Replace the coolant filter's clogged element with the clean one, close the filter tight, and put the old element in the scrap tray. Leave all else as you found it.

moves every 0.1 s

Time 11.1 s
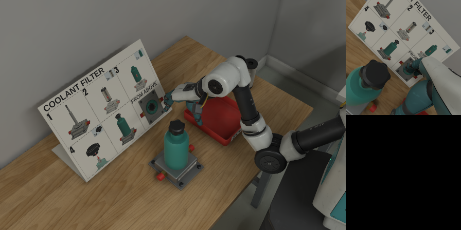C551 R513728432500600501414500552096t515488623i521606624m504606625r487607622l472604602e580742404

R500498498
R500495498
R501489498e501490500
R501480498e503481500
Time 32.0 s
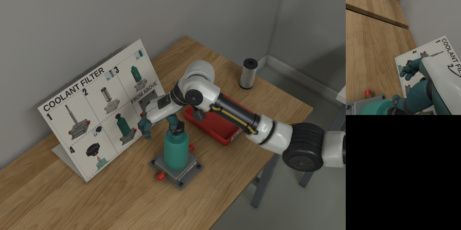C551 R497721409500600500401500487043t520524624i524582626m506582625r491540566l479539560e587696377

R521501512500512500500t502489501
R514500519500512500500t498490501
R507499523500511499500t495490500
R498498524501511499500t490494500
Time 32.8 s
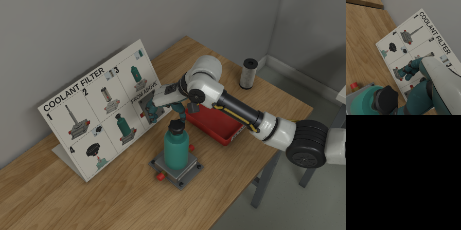C551 R499722423501600500402501520065t509502624i524582626m506582625r491540566l479539560e587694379

R484497484500511501500t503516500
R494497479500512501500t509512501
R504498477500512500500t512505501
R515500481500512500500t512497501
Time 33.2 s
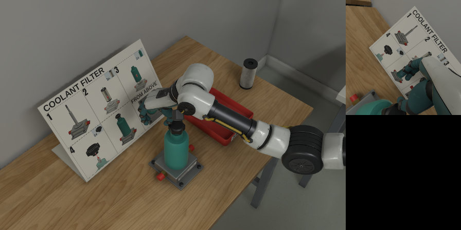C551 R494721417500600500406500534040t510527622i524582626m506582625r491540566l479539560e585694374

R522501489500512500500t509489502
R525502500500512499500t505485502
R524501510500512499500t499483502
R519501518501512499500t495485501
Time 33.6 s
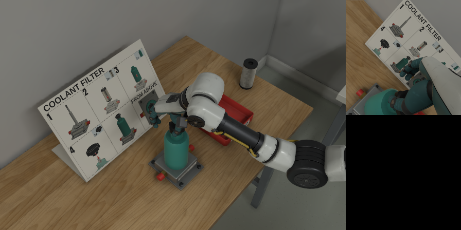C551 R502721415500600499413500549050t526516624i524582626m506582625r491540566l479539560e589703371

R512500524501511500500t493489500
R502499525501511500500t492498500
R494498523501511500500t491505500
R486498514501511500500t490513500
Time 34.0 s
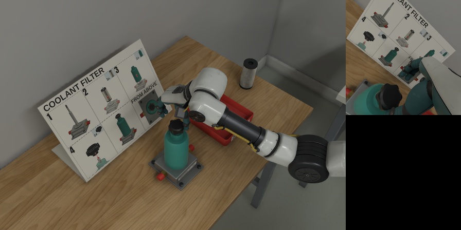C551 R505721423500600500421500561070t520496624i524582626m506582625r491540566l479539560e589701374

R480498505500511501500t495517500
R480498494500512501500t501515500
R484498485500512501500t508513501
R494498478501512500500t511506501
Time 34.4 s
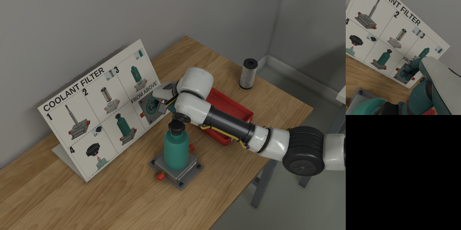C551 R498721426500600500433500574047t504520622i524582626m506582625r491540566l479539560e584692372

R504499475501512500500t512498502
R514501479500512500500t511489502
R522502486500512500500t507482503
R527502496500512499500t500480502
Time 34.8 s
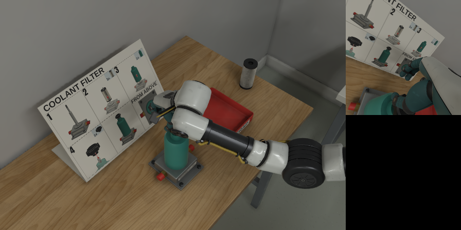C551 R500720418499600500446499584043t524523624i524582626m506582625r491540566l479539560e584697366

R527501506500512499500t494483501
R521499516500511499500t493488500
R514499522500511500500t492496500
R505498522500511500500t491504500
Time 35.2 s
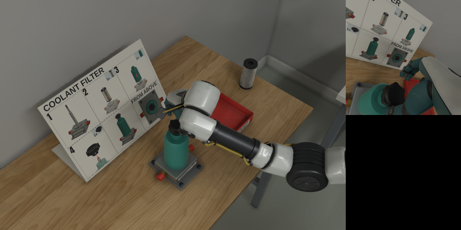C551 R508721422500600499460500592069t521497624i524582626m506582625r491540566l479539560e587700368

R496498521501512500500t491511500
R487498515501512500500t497516500
R482498506501512500500t505516500
R481498494501512501500t512514501
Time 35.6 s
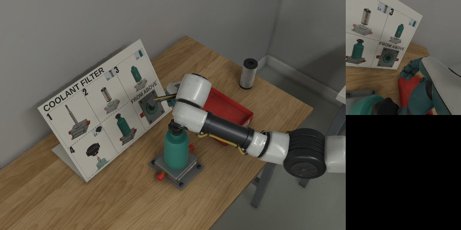C551 R507721429501600500473500596060t502507622i524582626m506582625r491540566l479539560e582690371

R484498483500512501500t514507501
R493499476500512500500t514498502
R503500474500512500500t511490502
R514501477500512500500t506485502
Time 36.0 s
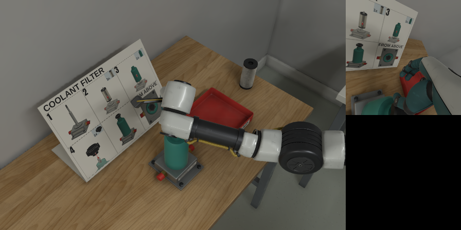C551 R501720424500600500491500600040t521527622i524582626m506582625r491540566l479539560e578682367

R522501483500511500500t499483502
R525500490500508500500t496486501
R522500493t491491501
R511498492500501499500t493496500
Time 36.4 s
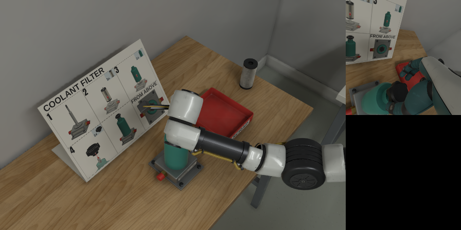C551 R509720418499600500502500600060t522506624i524582626m506582625r491540566l479539560e582693364

R497497489t493501500
R491496489t496505500
Rt497506500
hold
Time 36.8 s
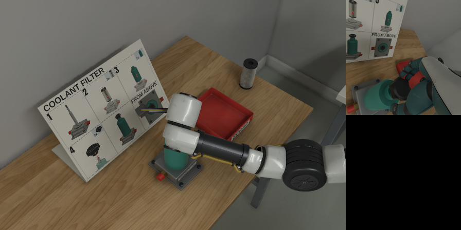C551 R507720415500600500502500600057t515510625i524582626m506582625r491540566l479539560e580690362

Rt500502500
hold
R501498499
Rt500502500i500498500m500498500
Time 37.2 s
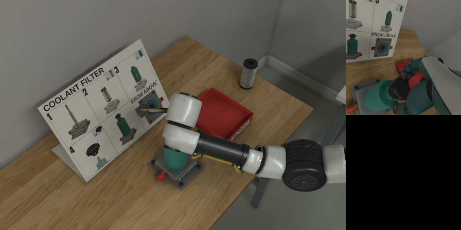C551 R508720415500600500502500600055t515512625i524582626m506582625r491540566l479539560e580691362

Rt500512500i500488500m500488500
Ri500488500m500488500
Rt500510500i500494500m500495500
Rt501508498i499495499m500496498
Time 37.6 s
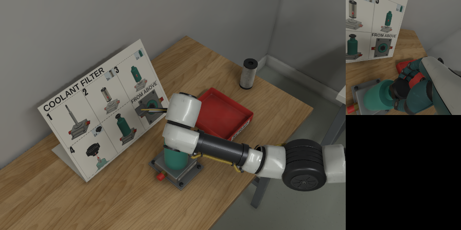C551 R507720415500600500502500600040t515519625i524574626m506574626r491540566l479539560e580690362

Rt502523494i499488497m500489496r499500498l500500498
Rt504536487i498481494m500482493r499500497
R501497499501488500500t504538486i498480494m500481493r500500497l501500497
R501497499501471500500t504538486i497478494m499479493r500500497
R501497499500459500500r500500497l501501498
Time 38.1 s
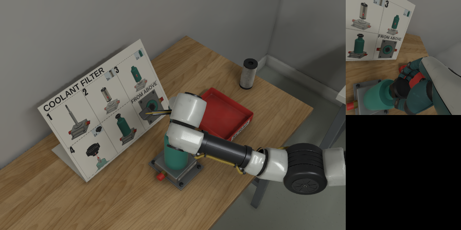C551 R507720415500600500484500599037t515521624i524572625m506573625r490540562l479539556e583696362

R501496499500451500500i497479494r500500497l500500498
R501496499500445500500t503536487i497480494m501481493r500500497l500500498
R501496499500442501500t502533489i498481495m501483494l500500498
R501496499500442501500t501531490i498483496m500484495r500501498l500501498
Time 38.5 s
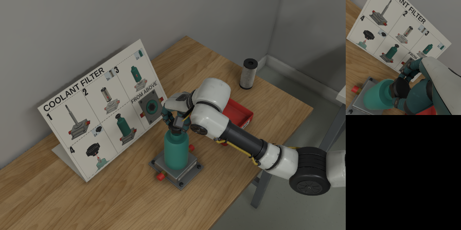C551 R508720415501600500421501561037t516520625i524572625m506573625r490540559l479540554e591706368

R501495498500441500500t501529491i498484496m500485495r500501498l500501498
R500495498500441500500t500527492i498485496m500486495l500501498
R500495499499443500500t501526493m500487496r500501499
R501497499499446500500t501526493i498486497l500501499
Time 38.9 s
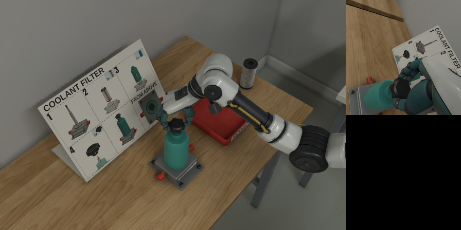C551 R507719415501600501401501483037t515520624i525572625m506573625r490541557l478541551e593700383

R502497499499464501500i498486497r499501499
R502498499499485501500t502529492i498485497m500486496r499501499
Rt503530491i497484496m500485495r500501499
hold
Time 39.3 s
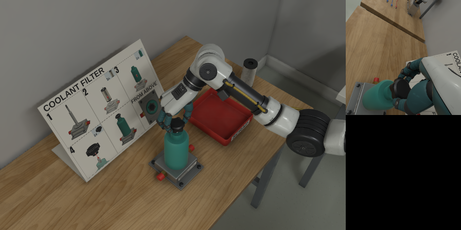C551 R507719415499600500412500453037t515520624i524572626m506573626r490542556l478542551e591693387

Rr500501500
Ri498484496
hold
hold
hold
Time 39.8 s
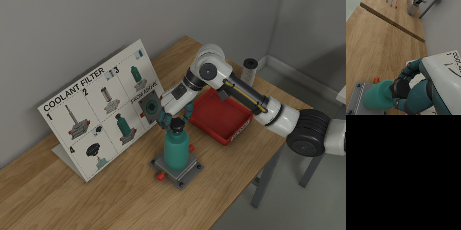C551 R507719415499600500412500453037t515520624i524572626m506573626r490543556l478542551e591693387

R501490499
R502483500500501499500
R505487506500504500500
R509498513500509500500
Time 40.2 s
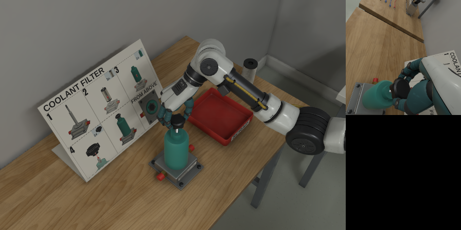C551 R508715417500600500411500455037t515520624i524572626m506573626r490543556l478542551e591692388

R516510521500515500500
R520517526500520500500
R525524528501525500500
R528528525500528500500
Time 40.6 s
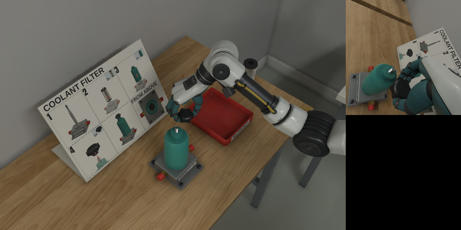C551 R516722427500600500402500481037t515520624i524572626m506573626r490543556l478542551e600702392

R530532518500529500500
R531534511501529500500
R531537501501529500500
R531539493500529500500
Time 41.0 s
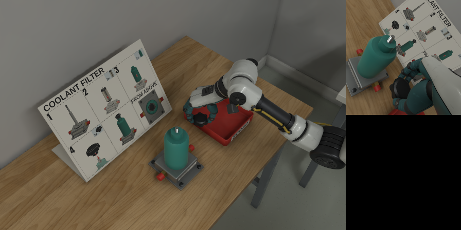C551 R528737433500600500403500523037t515520624i524572626m506573626r490543556l478542551e615718390

R532542484500529500500
R532544477500528500500
R530542473500526500500
R525538472500522500500
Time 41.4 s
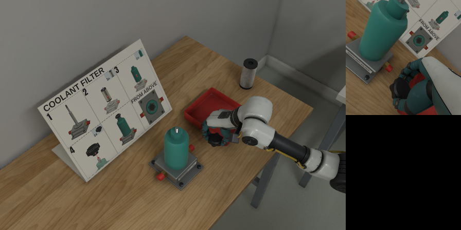C551 R541755425499600500419499559037t515520624i524572626m506573626r490543556l478542551e629732377

R518536477500516499500
R510531486500509499500
R505526494
R502520498t502523494i498488497m501488496
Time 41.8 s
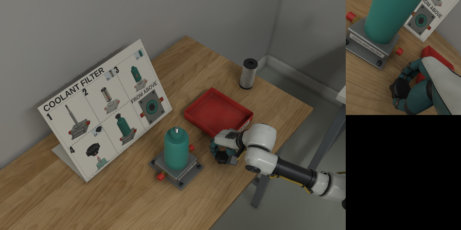C551 R546768418500600500430500571037t515520624i524572626m506573626r490543556l478542551e634737367

R500510499t501508499i499496499m500496499
Rt500499500i500501500m500501500
R500499498t500497500i500503500m499503500
Rt500496500i500505500m500505500
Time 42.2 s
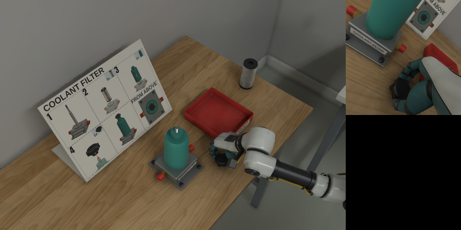C551 R546771418500600500429500571042t515517625i524574626m505575626r490543556l478542551e634737366

Rt500493500i500509500m500509500r500498503l501498504
Rt500495500i500506500m501505500r500497504l500499503
Rt500498500r500500505l501498505
Rr500499503l500500503
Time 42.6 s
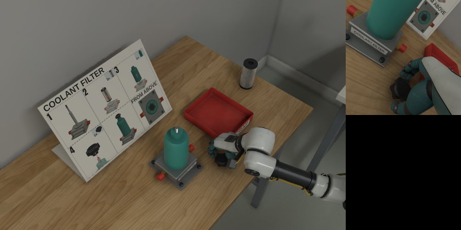C551 R546772418500600500429500571055t514512625i524581626m506582626r490541560l478540555e634737366

Ri500499500r500500502l500500503
Rr500500502l500500502
Rr500501503
Rt501501500r500500502l501500501
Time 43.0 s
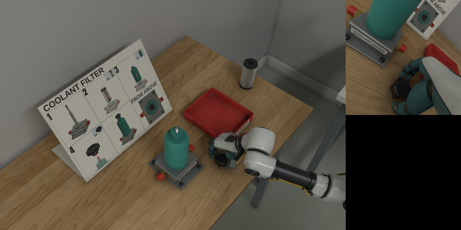C551 R546772418500600500429500571054t514512625i524581626m506581626r490541564l478540558e635737366

Rr500500502l501500501
hold
Rr500499501l500499501
R500498499r500499501
hold
hold
R500498499
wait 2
R500488499t500498500i500503500m500502500
R500477499500501501500t500494500i500506500m500505500
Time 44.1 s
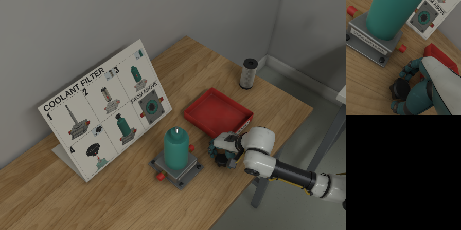C551 R546770418500600500429500571054t515512625i524581626m506582626r490540566l478539560e634737366

R497470500497503505500t500482500i500517500m500517500
R494471501494505510500t500482500i500517500m500518500
R491471503491508515500i500512499
R490474503489510519500
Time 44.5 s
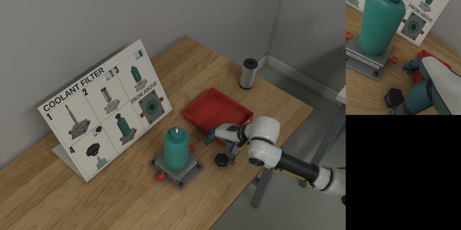C551 R543759419487599493435497576092t515493625i524600626m506600626r490540566l478539560e635736370

R488476503487511521500
R488478503486512522500
R487479503486512522500
R487479503487512522500
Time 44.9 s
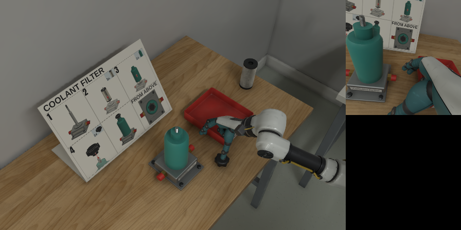C551 R537749420455587480450494586094t515493624i524601625m506601626r490540566l478539560e640735376

R485480502487512522500
R484482500487511522500
R482487498489510519500
R480491497491508515500
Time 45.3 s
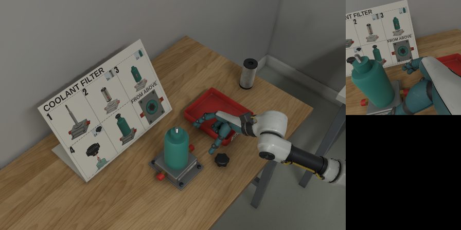C551 R529742421429566476466497594094t515493624i524601625m506601626r490540566l478539560e641736375

R475496495494506511500
R471502492496504507500t500504500i500495500m500496499
R469507490
R470508490i500498500m500501500
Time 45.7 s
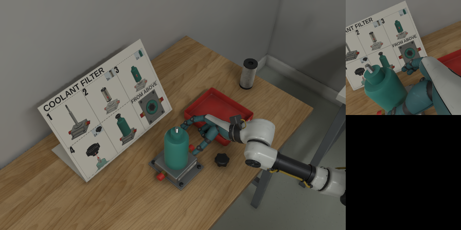C551 R517742418420555476472500596086t515496625i524597625m506598625r490540566l478539560e632735369

R474508491t500508501i499495501m500496501r500500499l500500499
R480506492t500501500i500499500m500498500r499500500l501500500
R490502495r500500501
R497499497r500500501
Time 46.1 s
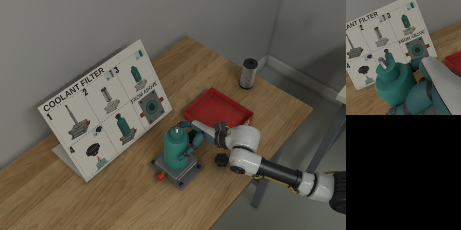C551 R508745416420556476472500596081t515500625i524595626m506596625r490540566l479539559e624733366

Ri500501500
R501498499
hold
Rt500511500i500488500m500488500
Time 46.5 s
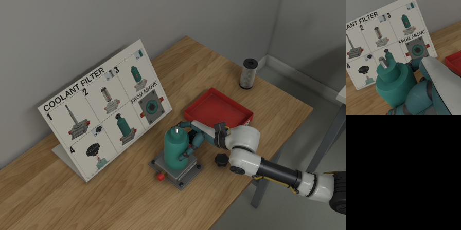C551 R508745416420556476472500596082t515498625i524595625m506596625r490540566l479539560e624733366

hold
Rt500510500i500490500m500489500
Rt500506501i499499501m500498500r500500499
Rt501523500i499492501m500491499r500500497l500500498
Rt502539495i499484499m500484497l500500497
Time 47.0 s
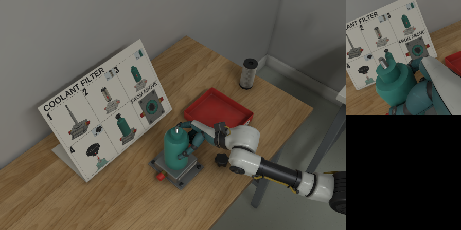C551 R508745416420556476472500596071t515503625i524588626m506589625r490540565l479539559e624733366

R501494499t503542493i499481498m499481496r500500497
R501485499i499480498m499480496r500500497l501501497
R500472499r500500497
R501460499r500500497l501501498
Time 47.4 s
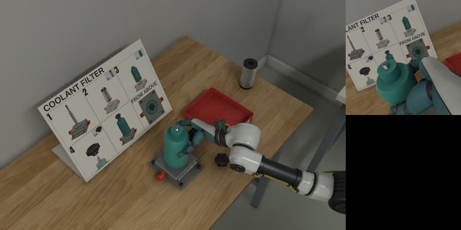C551 R508741416420556476472500596069t514505625i524588626m506589625r490540561l479540555e623733366

R502452499r500500497l500500498
R501449499
R501449498r500501498l500500498
R500449498
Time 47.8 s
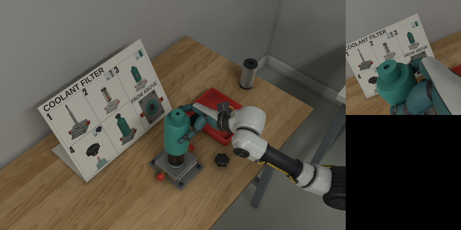C551 R508722416420556477472500596069t514505625i524588626m506589625r490540558l479540553e619730368

R501449499
R501452499t505540493r500501499l500501499
R501458499
R501465498
